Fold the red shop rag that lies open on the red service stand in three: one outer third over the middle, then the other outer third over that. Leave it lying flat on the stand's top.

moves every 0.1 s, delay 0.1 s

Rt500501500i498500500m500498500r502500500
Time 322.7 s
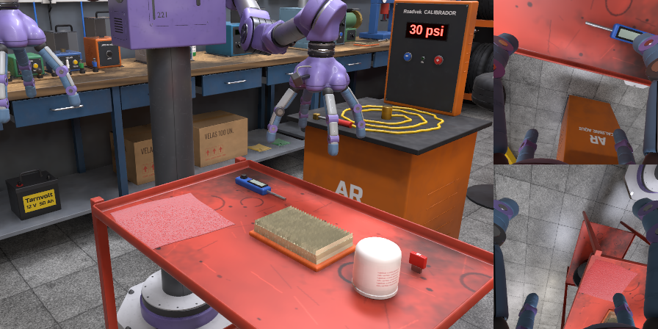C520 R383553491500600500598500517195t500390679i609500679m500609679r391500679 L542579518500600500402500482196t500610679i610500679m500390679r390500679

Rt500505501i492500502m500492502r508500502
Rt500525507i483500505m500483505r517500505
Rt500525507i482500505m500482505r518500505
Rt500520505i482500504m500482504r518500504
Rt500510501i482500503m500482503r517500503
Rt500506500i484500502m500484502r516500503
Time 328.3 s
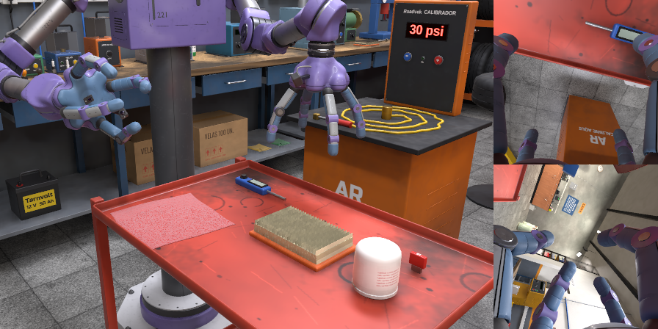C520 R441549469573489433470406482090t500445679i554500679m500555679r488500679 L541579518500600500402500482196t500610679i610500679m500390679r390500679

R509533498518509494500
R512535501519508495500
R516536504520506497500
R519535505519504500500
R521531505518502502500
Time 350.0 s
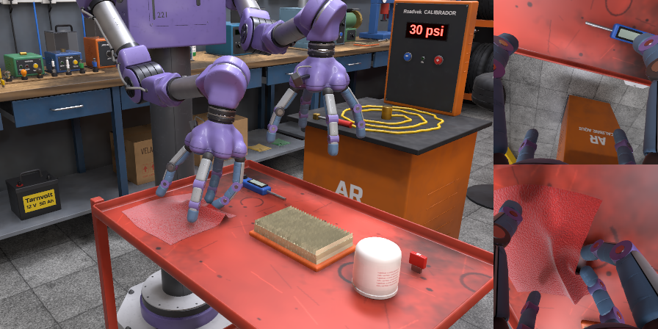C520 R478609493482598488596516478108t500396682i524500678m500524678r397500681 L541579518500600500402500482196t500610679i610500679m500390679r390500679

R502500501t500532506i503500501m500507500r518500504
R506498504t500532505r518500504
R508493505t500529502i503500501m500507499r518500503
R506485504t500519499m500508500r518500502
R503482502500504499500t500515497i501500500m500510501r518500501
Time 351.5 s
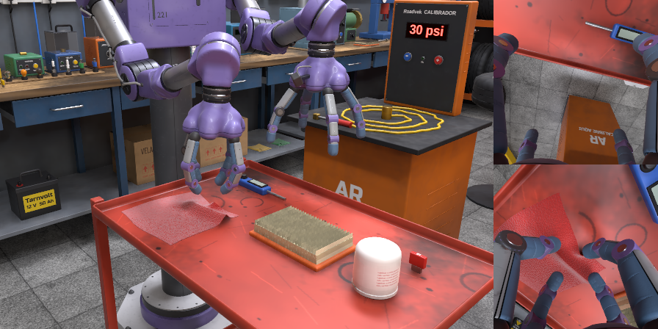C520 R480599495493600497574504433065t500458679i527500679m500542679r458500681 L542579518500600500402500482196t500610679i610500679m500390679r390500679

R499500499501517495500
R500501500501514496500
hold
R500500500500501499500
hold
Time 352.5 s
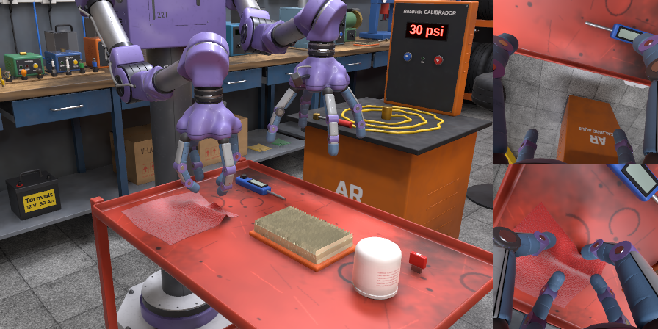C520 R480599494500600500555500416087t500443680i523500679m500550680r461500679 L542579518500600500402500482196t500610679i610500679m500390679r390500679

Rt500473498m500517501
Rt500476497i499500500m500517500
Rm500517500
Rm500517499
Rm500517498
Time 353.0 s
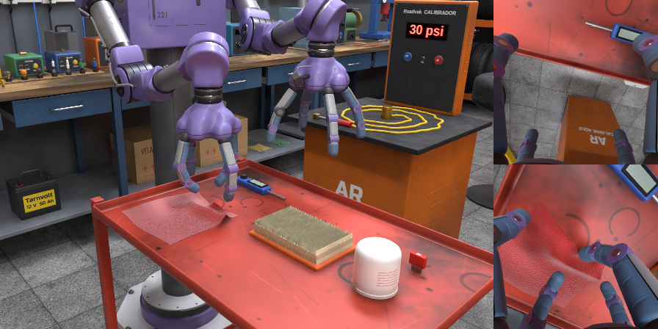C520 R480599494500600500555500416151t500405679i520500679m500576682r460500679 L542579518500600500402500482196t500610679i610500679m500390679r390500679

Rm500517497
Rm500513497
hold
hold
R502502500499502501500
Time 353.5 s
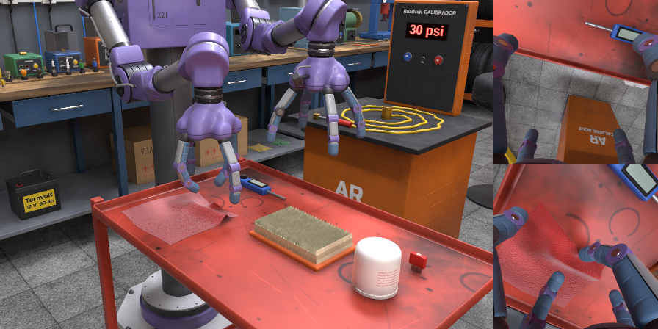C520 R480599494500600500555500416175t500404679i520500679m500598679r460500679 L541579518500600500402500482196t500610679i610500679m500390679r390500679

R504504500498504503500m500501500
R506505501498505504500
R505504501498505504500
R505505501498504503500
R505505501497504503500
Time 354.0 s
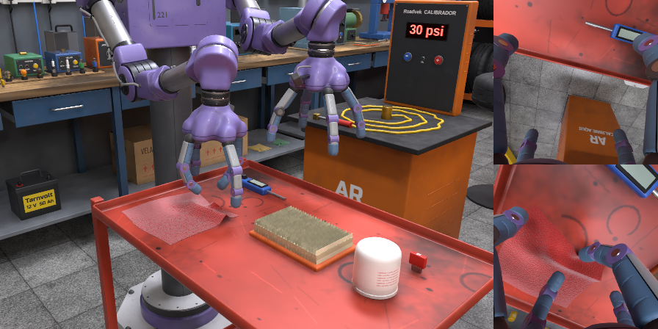C520 R482601494495600498549501413176t500404679i520500679m500600678r460500679 L542579518500600500402500482196t500610679i610500679m500390679r390500679

R505505501498504503500
R506505501498504503500
R504508500498503502500
R501511500499501501500
R499512500
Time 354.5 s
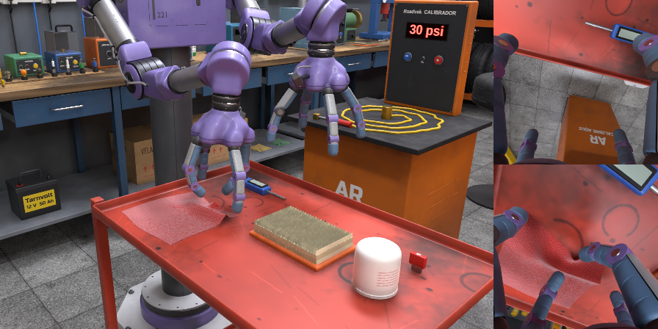C520 R484604495489599495543500410177t500404679i520500679m500600678r460500679 L542579518500600500402500482196t500610679i610500679m500390679r390500679

R500511500
R500509501
R500507500
R499506500
R499504500
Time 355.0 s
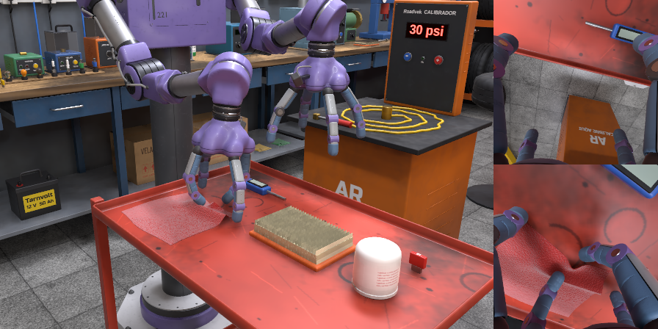C520 R484609495489599495543500410177t500404679i520500679m500600678r460500679 L542579518500600500402500482196t500610679i610500679m500390679r390500679

R500502500
hold
Ri501500500
Ri501501500
Ri502501500
Ri493501499r508500500
hold
Ri493500499r508500500
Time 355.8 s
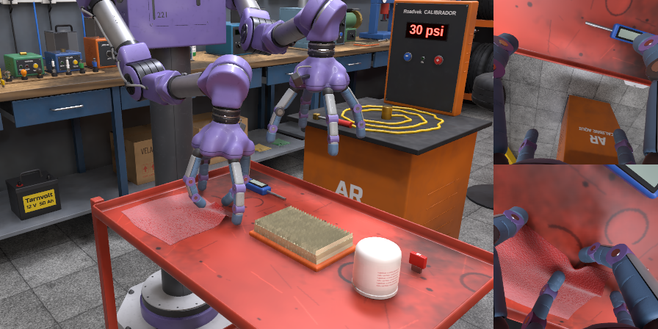C520 R484610495489599495543500410176t500404679i517500678m500600678r464500680 L542579518500600500402500482196t500610679i610500679m500390679r390500679

Ri493500499r507500499
Ri493500499
Ri495500499
hold
hold
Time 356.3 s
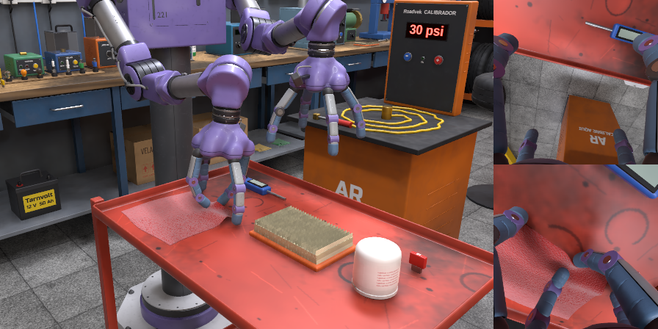C520 R484610495489599495543500410176t500404679i507501677m500600678r472500679 L542579518500600500402500482196t500610679i610500679m500390679r390500679

hold
hold
R499501499
R499502499
hold
R500501500
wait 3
Ri498499498r507500500
hold
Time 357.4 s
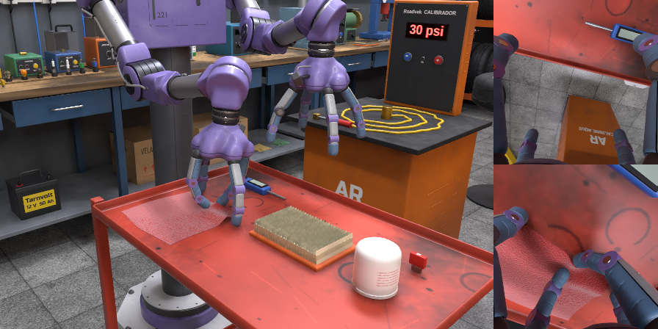C520 R484611494489599495543500410176t500404679i507500677m500600678r472500679 L542579518500600500402500482196t500610679i610500679m500390679r390500679

Ri498500499r507500500
Rr507500499
Rr507500499
Rr507500499
Rr507500499
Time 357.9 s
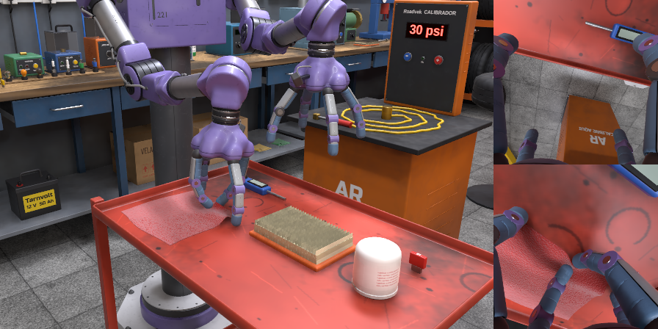C520 R484610494489599495543500410176t500404679i507500676m500600678r480500680 L541579518500600500402500482196t500610679i610500679m500390679r390500679

Rr507500499
Rr507500499
Rr508500498
Rr508500498
hold
hold
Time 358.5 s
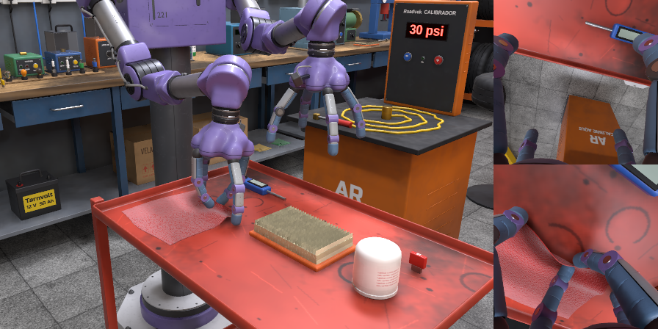C520 R484610494489599494543500410176t500404679i508500677m500600678r484500681 L541579518500600500402500482196t500610679i610500679m500390679r390500679

Rr493500500
Rr493500500
Rr493500500
Rr499500498
hold
hold
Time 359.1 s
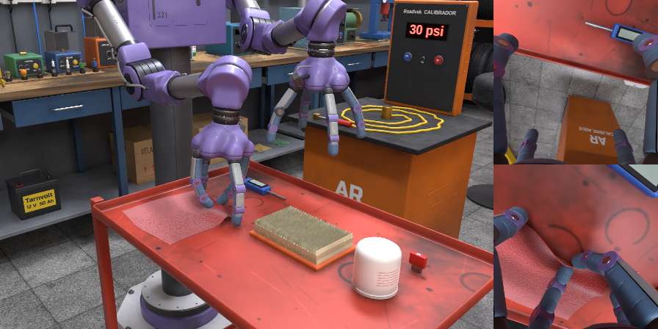C520 R484610494489599495543500410176t500404679i506500676m500600678r480500680 L542579518500600500402500482196t500610679i610500679m500390679r390500679

hold
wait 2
R497500503500504500500
R494499507501507499500
R493499508501507499500
R493499507501506499500
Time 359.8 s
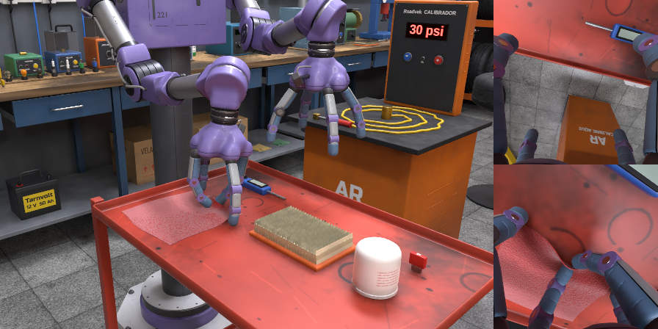C520 R483610496490599496539500408177t500404679i505500676m500600678r480501679 L542579518500600500402500482196t500610679i610500679m500390679r390500679

R496500504500504499500
R498500501
hold
hold
hold
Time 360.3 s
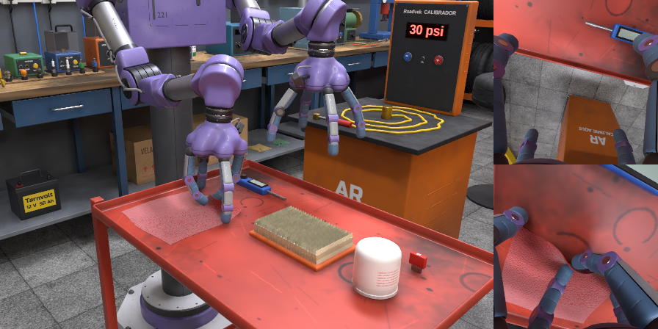C520 R481610498491600496533499406177t500404679i505500676m500600678r480500679 L542579518500600500402500482196t500610679i610500679m500390679r390500679

Rm500504500r507500499
hold
Rm500505500r507499499
Rm500505500r507499499
Rm500505499
Rm500506499r504500500
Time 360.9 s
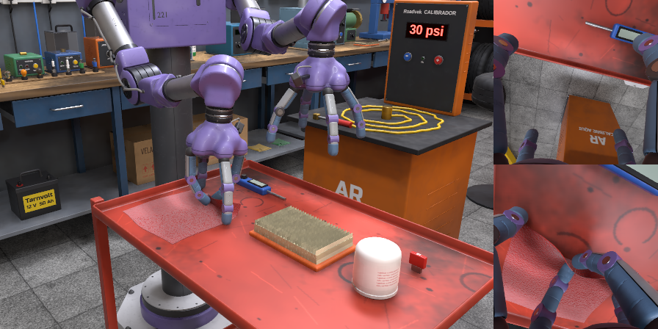C520 R481610498491600496533500406183t500404679i506500676m500606678r486500679 L542579518500600500402500482196t500610679i610500679m500390679r390500679

Rm500506499
Rm500505499
Ri498500499
hold
hold
R499498500501505496500
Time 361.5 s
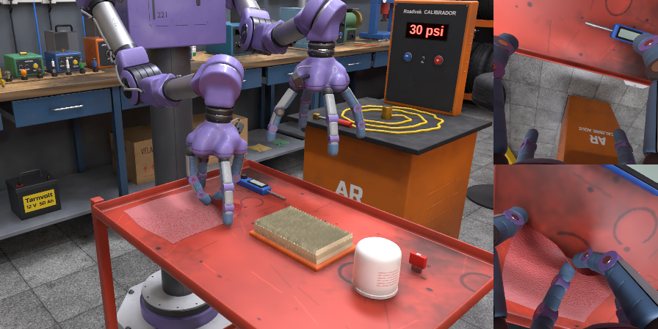C520 R481610498491599496533500406191t500404679i507500677m500614677r488500680 L541579518500600500402500482196t500610679i610500679m500390679r390500679

R498495499502511492500
R496493498502513491500
R496494498501513491500
R496494498500513490500
R496494499500513490500
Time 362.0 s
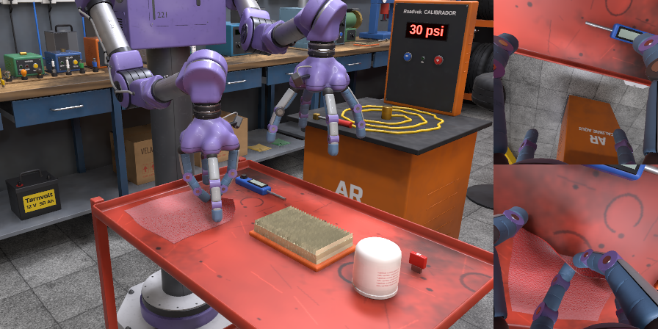C520 R480607497504600498514498401191t500404679i507500677m500614677r488500680 L542579518500600500402500482196t500610679i610500679m500390679r390500679

R495494499500513491500
R496495499499512491500
R497497499499508494500
hold
hold
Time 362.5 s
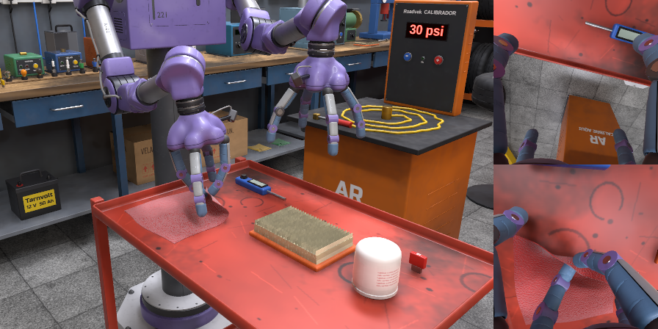C520 R478605497517598495495496400191t500404679i507500677m500614677r488500680 L541579518500600500402500482196t500610679i610500679m500390679r390500679

R500500500
hold
Rt500521501
hold
Rt500519500
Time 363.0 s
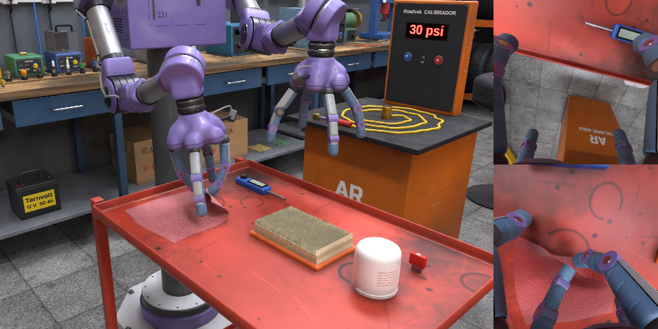C520 R478605497517598495495496400179t500415680i507500677m500614677r488500680 L542579518500600500402500482196t500610679i610500679m500390679r390500679

Rt500508499
hold
hold
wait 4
R499501500495500499500
R498501501490500497500
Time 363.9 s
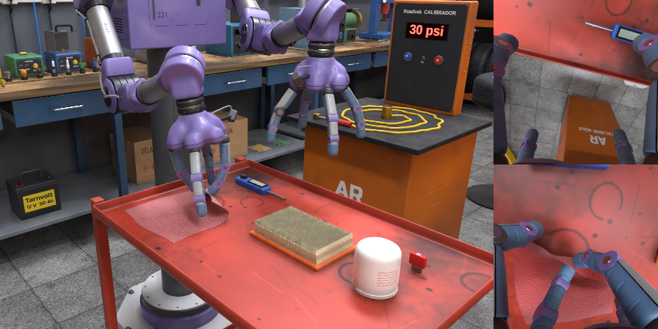C520 R478605497517598494495495400166t500428679i507500677m500614677r488500680 L542579518500600500402500482196t500610679i610500679m500390679r390500679

R497501503487500496500
R496501502486500496500
R497500502486500496500
R496498501487500498500
R497497499492500504500
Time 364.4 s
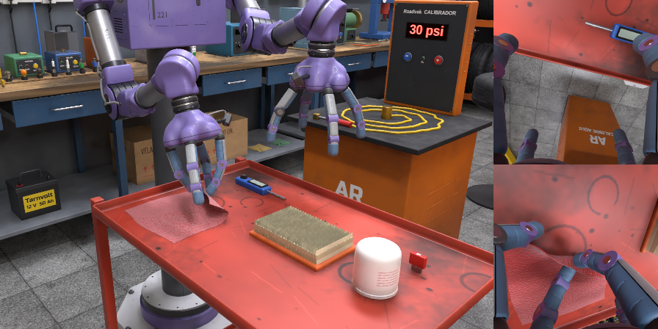C520 R477605497523593472494472404166t500428679i507500677m500614677r488500680 L542579518500600500402500482196t500610679i610500679m500390679r390500679

R498498497496500510500
R498499496498499513500
R498499496499499514500t500499500
R497498496499499514500
R498497496499499513500
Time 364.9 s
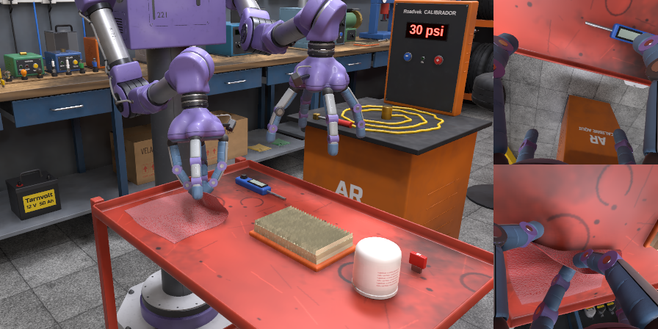C520 R475604495506594466502466406167t500428679i508500677m500614677r488500680 L541579518500600500402500482196t500610679i610500679m500390679r390500679

R499498498499499508500
hold
hold
hold
hold
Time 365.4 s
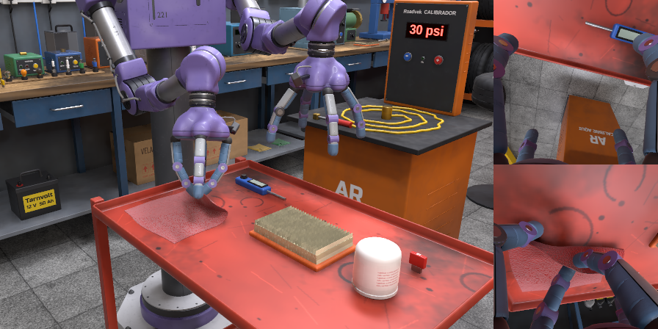C520 R474603494497594466506466406167t500428679i508500677m500614677r488500680 L541579518500600500402500482196t500610679i610500679m500390679r390500679

R499498499501494502500
R499497499503488503500
R498496498504485504500
R498497498504485504500
R499497499503485505500
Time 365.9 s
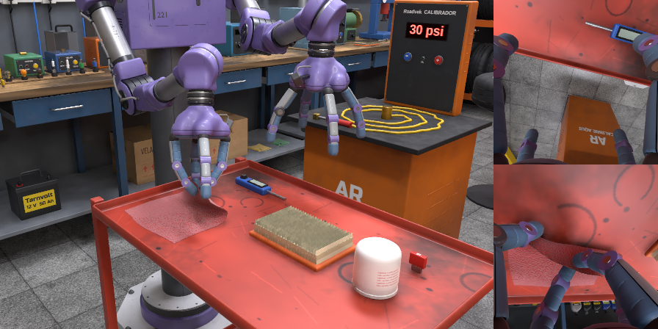C520 R474602494498595469523470407167t500428679i507500677m500614677r488500680 L542579518500600500402500482196t500610679i610500679m500390679r390500679

R499497499503486505500
R499496499503486504500
R498497498503485504500
R497500499503485499500
R496502499505486494500
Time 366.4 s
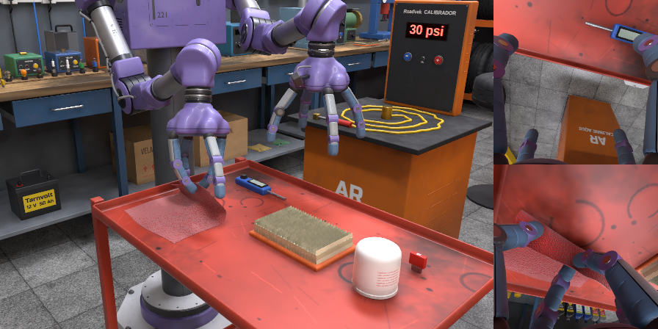C520 R473601493499597474549478416167t500428679i508500677m500614677r488500680 L542579518500600500402500482196t500610679i610500679m500390679r390500679

R494503499506486492500
R495503498507486491500
R496504498508485491500
R495504498508485492500
R495504498508486493500
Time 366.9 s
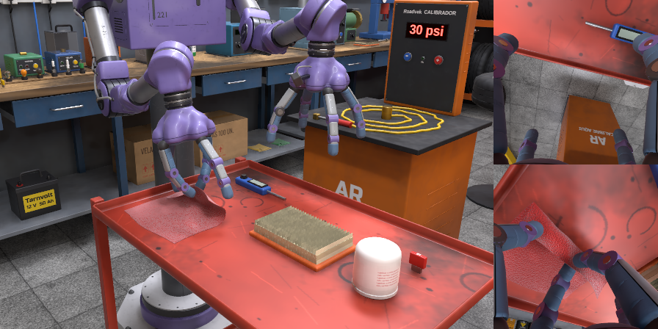C520 R471602493518597487567478429167t500428679i508500677m500614677r488500680 L542579518500600500402500482196t500610679i610500679m500390679r390500679

R495504498509486493500
R496503497509486493500
R496503497509487494500
R496503498506497500500
R496503498502508506500
